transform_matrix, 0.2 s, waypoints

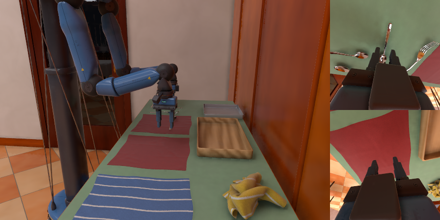R 460 -222 109, 0 0 -100, 100 -8 0, 45. L 419 395 43, 0 0 -100, 5 -100 0, 30. Base. Camera 597 -1183 468, -14 95 -29, 99 14 -1
right matrix: 0.081 0.997 0.002 0.460 0.997 -0.081 0.000 -0.222 0.000 0.002 -1.000 0.109; gripper: 0.045
left matrix: 0.999 0.050 -0.002 0.419 0.050 -0.999 0.000 0.395 -0.002 0.000 -1.000 0.043; gripper: 0.030
base: 0.000 0.000 0.000

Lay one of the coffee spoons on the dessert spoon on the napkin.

left matrix: 0.999 0.047 -0.002 0.420 0.047 -0.999 -0.001 0.395 -0.002 0.001 -1.000 0.033
